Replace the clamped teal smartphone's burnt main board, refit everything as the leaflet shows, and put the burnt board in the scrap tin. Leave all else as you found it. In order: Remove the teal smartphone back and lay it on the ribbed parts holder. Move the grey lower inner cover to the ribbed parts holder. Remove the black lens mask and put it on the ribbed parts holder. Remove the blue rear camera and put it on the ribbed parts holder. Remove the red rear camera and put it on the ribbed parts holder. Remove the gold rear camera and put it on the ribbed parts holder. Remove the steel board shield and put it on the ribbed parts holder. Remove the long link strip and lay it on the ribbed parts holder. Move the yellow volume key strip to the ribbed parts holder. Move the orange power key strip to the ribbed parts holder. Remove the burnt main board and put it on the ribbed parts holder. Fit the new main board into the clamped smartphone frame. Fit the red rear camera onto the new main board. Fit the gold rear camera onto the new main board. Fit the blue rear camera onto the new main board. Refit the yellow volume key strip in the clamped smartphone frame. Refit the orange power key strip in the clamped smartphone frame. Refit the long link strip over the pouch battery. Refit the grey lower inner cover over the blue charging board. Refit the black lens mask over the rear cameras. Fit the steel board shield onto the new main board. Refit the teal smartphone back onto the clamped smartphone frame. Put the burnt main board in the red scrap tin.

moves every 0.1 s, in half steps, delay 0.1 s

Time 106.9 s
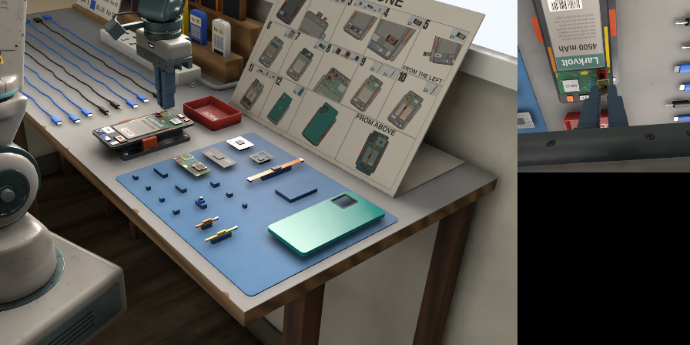C531 R463619507500600500438500578008e428514440

R500512500
R500510500
R500510500
R500508500
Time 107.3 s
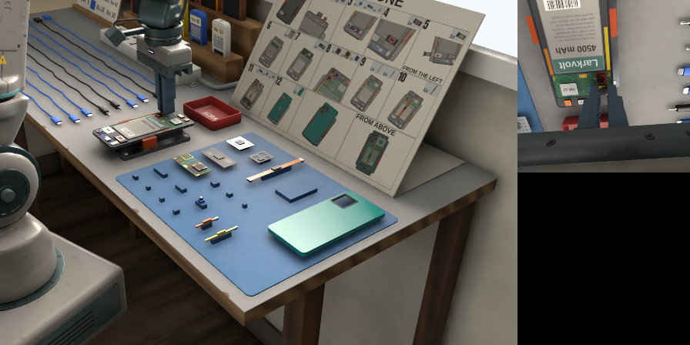C531 R463622507500600500437500578008e429514441

R500510500
hold
hold
R500508500
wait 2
R500504500
R500498500
hold
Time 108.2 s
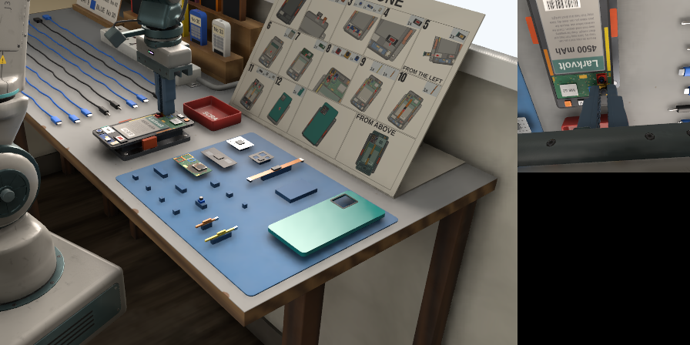C531 R463622506500600500437500578008e429514441

hold
hold
R500498500500502500510
R500498500500502500508
hold
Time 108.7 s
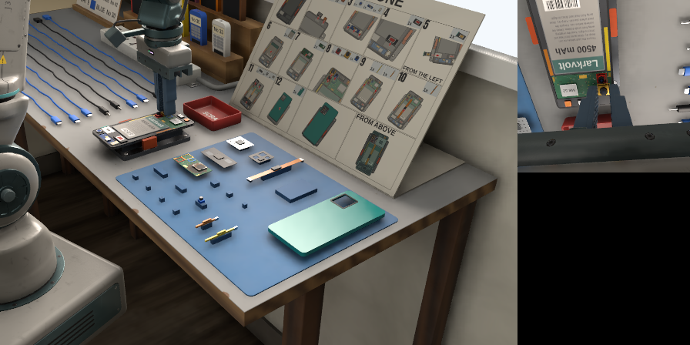C531 R463622506500600500438500579018e429514441

hold
R500496500
R500486500
R503480493500506500500
